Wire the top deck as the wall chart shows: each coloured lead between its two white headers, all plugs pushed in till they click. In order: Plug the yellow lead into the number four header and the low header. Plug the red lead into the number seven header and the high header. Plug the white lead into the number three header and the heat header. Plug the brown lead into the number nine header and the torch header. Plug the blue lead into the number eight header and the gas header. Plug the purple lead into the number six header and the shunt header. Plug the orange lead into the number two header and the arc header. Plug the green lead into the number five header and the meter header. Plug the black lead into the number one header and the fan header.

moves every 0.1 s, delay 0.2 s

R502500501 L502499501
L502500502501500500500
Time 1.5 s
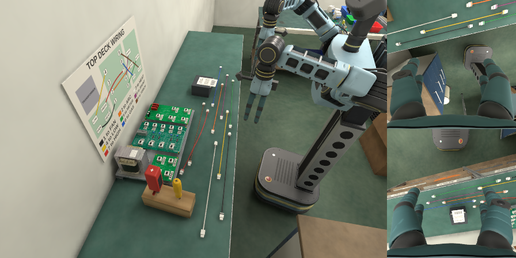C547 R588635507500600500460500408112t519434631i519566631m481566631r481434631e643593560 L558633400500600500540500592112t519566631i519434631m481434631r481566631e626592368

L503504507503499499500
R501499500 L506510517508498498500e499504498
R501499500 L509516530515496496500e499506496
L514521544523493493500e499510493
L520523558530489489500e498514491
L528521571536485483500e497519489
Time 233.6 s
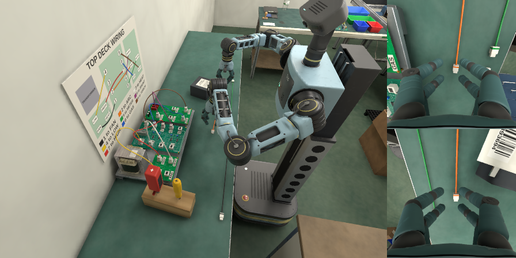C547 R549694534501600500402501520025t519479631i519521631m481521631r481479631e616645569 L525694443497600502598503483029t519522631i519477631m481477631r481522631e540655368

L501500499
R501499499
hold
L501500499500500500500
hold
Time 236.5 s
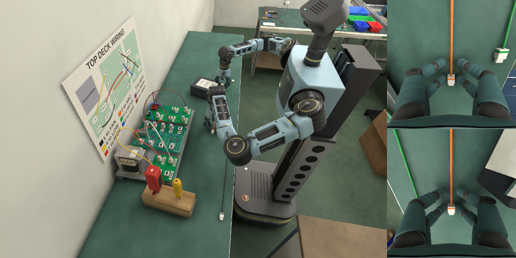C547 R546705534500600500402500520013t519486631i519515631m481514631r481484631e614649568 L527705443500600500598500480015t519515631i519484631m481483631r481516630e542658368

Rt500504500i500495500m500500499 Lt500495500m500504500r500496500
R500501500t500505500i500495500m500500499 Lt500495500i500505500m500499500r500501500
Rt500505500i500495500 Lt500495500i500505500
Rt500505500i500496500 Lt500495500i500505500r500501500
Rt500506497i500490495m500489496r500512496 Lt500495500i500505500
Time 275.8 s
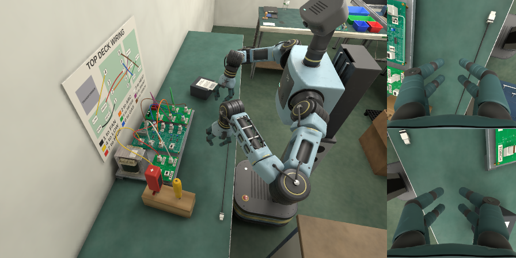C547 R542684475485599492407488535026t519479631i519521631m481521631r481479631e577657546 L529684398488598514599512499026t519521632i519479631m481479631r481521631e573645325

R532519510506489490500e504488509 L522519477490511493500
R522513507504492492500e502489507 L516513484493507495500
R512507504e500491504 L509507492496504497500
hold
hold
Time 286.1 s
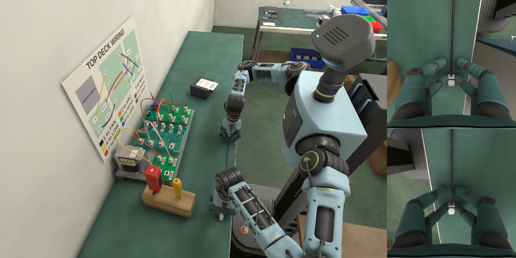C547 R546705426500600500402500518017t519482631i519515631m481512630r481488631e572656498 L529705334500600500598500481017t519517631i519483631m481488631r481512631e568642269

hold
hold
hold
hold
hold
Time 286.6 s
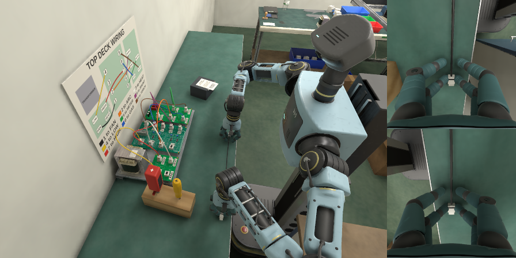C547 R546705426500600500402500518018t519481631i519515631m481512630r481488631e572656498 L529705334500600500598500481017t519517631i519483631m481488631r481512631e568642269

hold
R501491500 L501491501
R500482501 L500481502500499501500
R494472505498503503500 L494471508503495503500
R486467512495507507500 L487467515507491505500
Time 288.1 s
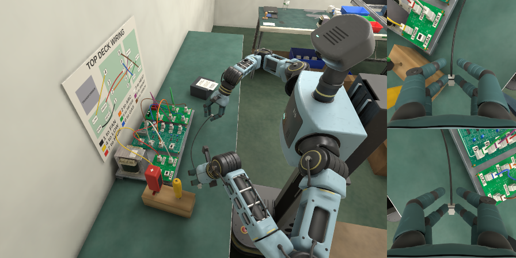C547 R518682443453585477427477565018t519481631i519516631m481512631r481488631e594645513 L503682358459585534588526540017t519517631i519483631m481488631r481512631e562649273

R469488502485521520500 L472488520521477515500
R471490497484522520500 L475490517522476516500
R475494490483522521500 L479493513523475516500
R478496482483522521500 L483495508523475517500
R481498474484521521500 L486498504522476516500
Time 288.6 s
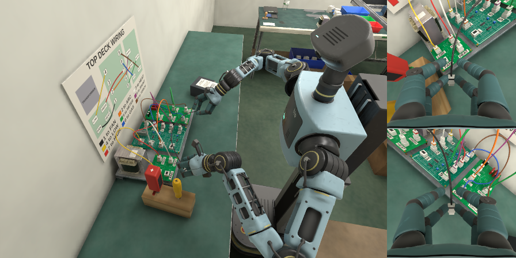C547 R504677444424562480459479589019t519481631i519516631m481512631r481488631e596649513 L489677366430561537561524576017t519517631i519483631m481488631r481512631e561660279

R483499467484520520500 L489499502520477515500e513537520
R485500460487517517500 L492500500517480513500e512532520
R487500455489514514500 L496500499513485510500e511526517
R489499450493510510500e471543447 L498501499509489508500e509519513
R491499447495507507500e475539443 L499501498506493505500
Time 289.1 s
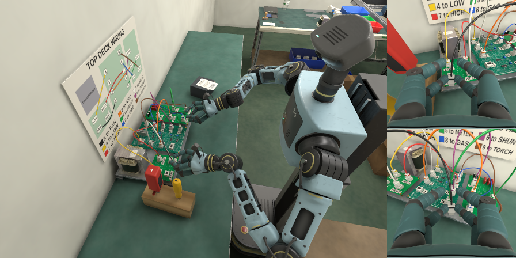C547 R495676430407536493490493599019t519481631i519516631m481512631r481488631e585669499 L484675367410535525529508595017t519517631i519483631m481488631r481512631e566674287

R491499445496505505500e476530442 L499500498505494504500
R489500446497505504500 L499500498504495503500
R484501450497506504500e480519439 L495500500503496503500
R478501459498508503500e483514440 L489501501503497502500
R470504475499510502500e484506450 L481503503502498502500
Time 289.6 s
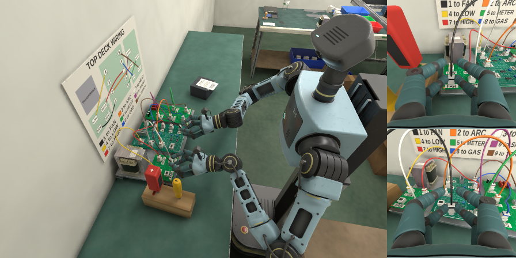C547 R489676408404528501500499600019t519481631i519516631m481512631r481488631e574682473 L482676366406528518519502598017t519517631i519483631m481488631r481512631e568679290

R465506491499512501500 L476506505
R469507501499511501500e490498470 L477507505
R477506503500508500500e497501475 L483506505
R489503502500504500500e501502483 L492503503
hold
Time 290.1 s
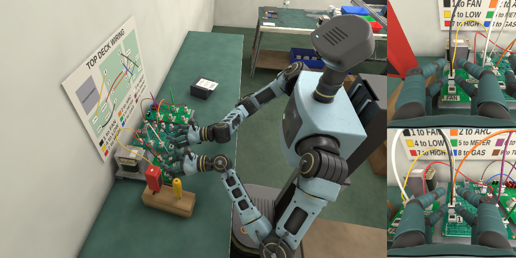C547 R475678403405526516516500599019t519481631i519516631m481512631r481488631e569683456 L472678367405526517517500598017t519517631i519483631m481488631r481512631e564681295

hold
R501500500 L501500501
hold
R501500500 L501501500
R503505500 L503505500
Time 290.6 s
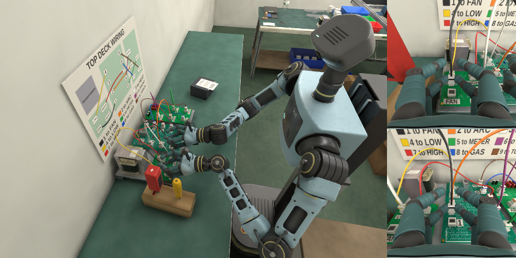C547 R474679403405526517518500598019t519481631i519516631m481512631r481488631e570683454 L472679368405526517518500598017t519517631i519483631m481488631r481512631e564681295

R505510500 L505510500
R505514501 L505513501500501500500
R505514501500499501500e509508500 L505514501
R503511502e509508498 L502511501
R500507502e507507495 L500507501
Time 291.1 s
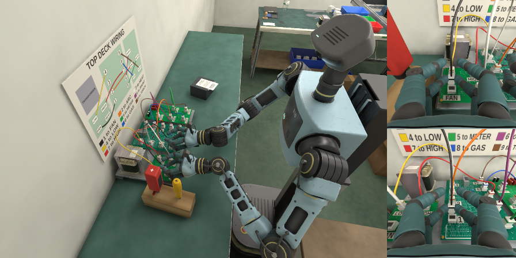C547 R475683403405526517517500599019t519481631i519516631m481512631r481488631e572685454 L473683368405526518518500598017t519517631i519483631m481488631r481512631e566682295

R499505501500500500500 L499504501
R499504501 L499503501e503505505
R500503501 L500503501e505507507
R500502501 Le506507507
R501502501 L502502501
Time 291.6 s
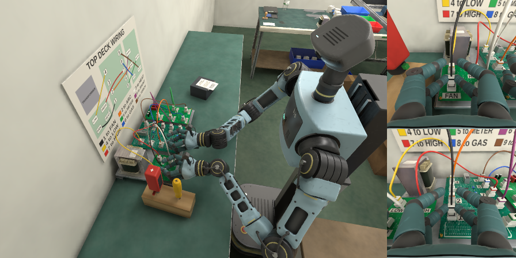C547 R475686403405526516517500599019t519481631i519516631m481512631r481488631e574687453 L472685368405526518518500598017t519517631i519483631m481488631r481512631e568684296

R502502500 L503502500
R504502500 L504502500500500499500
R505502500 L505502500
R505502500 L505502500
R504502500 L505502500
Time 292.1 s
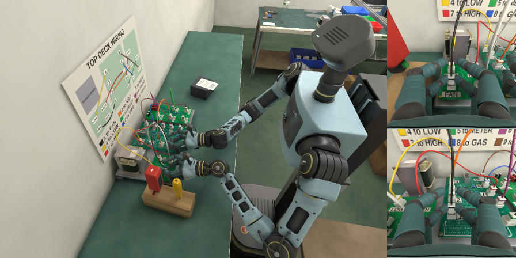C547 R475686403405525516517500599019t519481631i519516631m481512631r481488631e574687453 L473686368405526518519500598017t519517631i519483631m481488631r481512631e569685297

R504503500 L504503500
hold
L503503500
hold
hold
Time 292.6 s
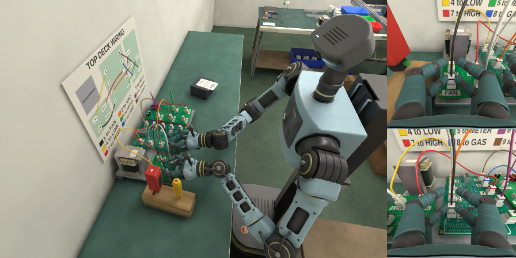C547 R476686403404525516517500599019t519481631i519516631m481512631r481488631e575688453 L474686368405525518519500598017t519517631i519483631m481488631r481512631e570685297

R502504500 L502505500
R502507500 L502508500
R501508500 L502509500
R501510500 L501510500
R500509500 L500509501
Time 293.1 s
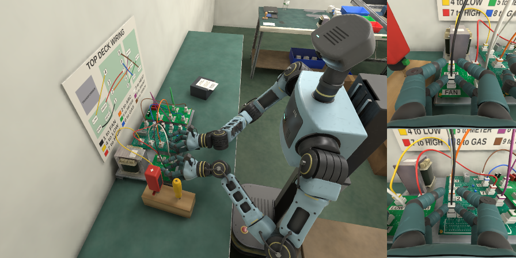C547 R476687403404525516517500599019t519481631i519516631m481512631r481488631e575688453 L474687367405526518518500598017t519517631i519483631m481488631r481512631e571685297

R500509500 L500509501
R499509501
R499508501
R499504501 L500505500
R500501500 L501501500
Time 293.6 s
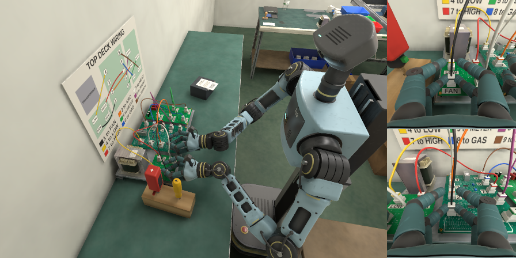C547 R476688403404524516517500599019t519481631i519516631m481512631r481488631e575688453 L474688368405525518519500598017t519517631i519483631m481488631r481512631e571686297

R500500500 L501500500
hold
hold
Rt500501500m500467479r500533479 Lm500536476r500465477
Rm500488495r500513495 Lm500514494r500487494
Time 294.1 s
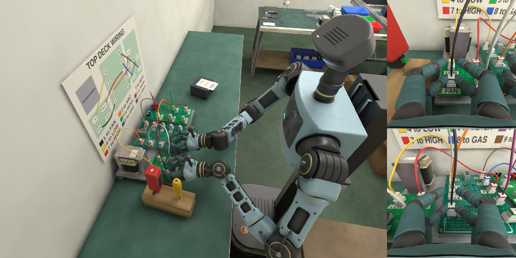C547 R476688403405525516517500599019t519481631i519516631m481512631r481488631e575688452 L474687367405526518519500598017t519517631i519483631m481488631r481512631e571686297

Rt500499500i500501500m500501500r500499500 Lt500501500i500499500m500499500r500501500
Rt500496500i500504500m500503500r500497500 Lt500504500i500496500m500497500r500503500
Ri500505500m500503500r500496500 Lm500496500r500504500
Rt500499500i500504500
hold
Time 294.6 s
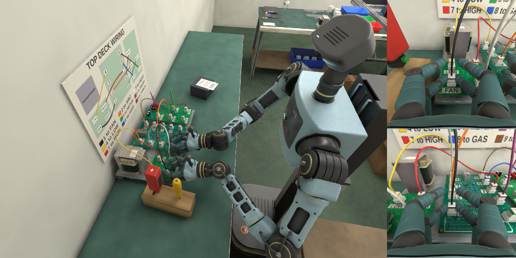C547 R476688403405526516517500599024t519479631i519519631m481516631r481485631e575688452 L474688367405526518518500598023t519520631i519481631m481485631r481515631e571686297

Rm500503500r500497500 Lm500495500r500504500
Rt500499500i500501500m500504500r500496500 Lr500504500
Rt500499500m500504500r500496500
R502499501m500503500r500497500 L502499501
R509497500 L508497499
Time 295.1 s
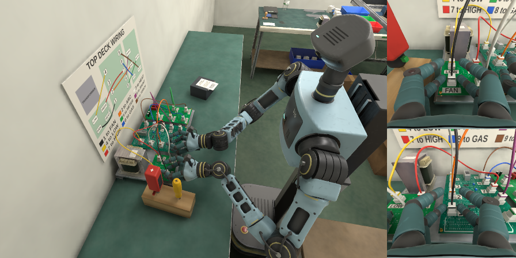C547 R476688403405526516517500599026t519479631i519521631m481519631r481481631e575688452 L474688367405527518519500598025t519521631i519479631m481480631r481520631e571686297

R517495499 L516495498
R530493500500500499500e511506508 L526493497e510497490
R540492503e515508512 L531492499500500499500e511496490
R545493511499501497500e521509518 L530493502499500497500e508498494
R545495522499501496500e524509522 L525495505499500496500e505501499
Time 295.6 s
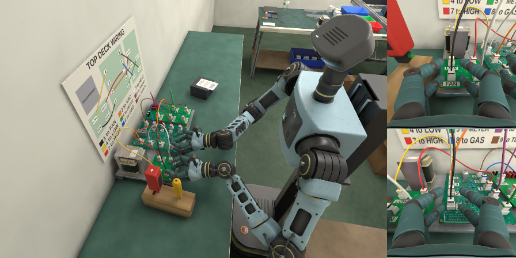C547 R485686402405527516516500599027t519479631i519522631m481521631r481479631e579690455 L482686366405527518519500598025t519521631i519479631m481479631r481521631e574685293

R540498532499501495500e526507529 L519498507499500496500e502503503
R535499540500501496500e527503535 L516499508499500496500e500504505
R530499545500501497500e528499539 L513499508499499497500e500504506
R527499548500502498500e529495542 L512499507499499497500
R525500547500502498500e529491542 L510500507
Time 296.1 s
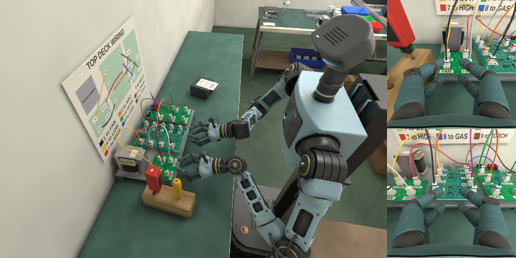C547 R502685416407532516517500599027t519479631i519522631m481521631r481479631e591693469 L490685369407533517518500598025t519521631i519479631m481479631r481521631e576685294

R522500545500501498500e528489540 L509500507500500498500
R518499536500501498500e523489532 L507500505500500498500
R513499526e516490523 L506500503
R507500514500501499500
R503500506
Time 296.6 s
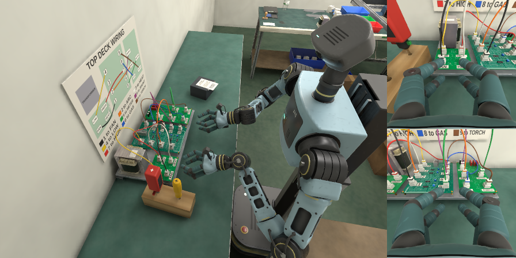C547 R511685434408535516518500598027t519479631i519522631m481521631r481479631e602688485 L494685372408536517518500598025t519521631i519479631m481479631r481521631e576687296

L501499500
hold
hold
hold
hold
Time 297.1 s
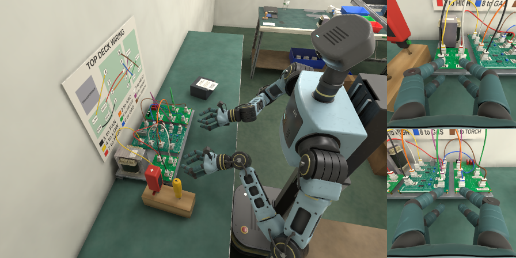C547 R511685436408536517518500598027t519479631i519522631m481521631r481479631e603687487 L494685372408536517518500598025t519521631i519479631m481479631r481521631e576687296

L501500500
hold
hold
hold
hold
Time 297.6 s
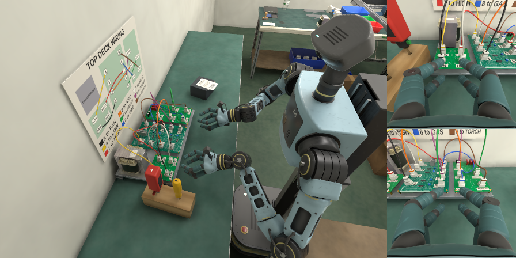C547 R511685436408536517518500598027t519479631i519522631m481521631r481479631e603688487 L494685372408536517518500598025t519521631i519479631m481479631r481521631e576687296

done
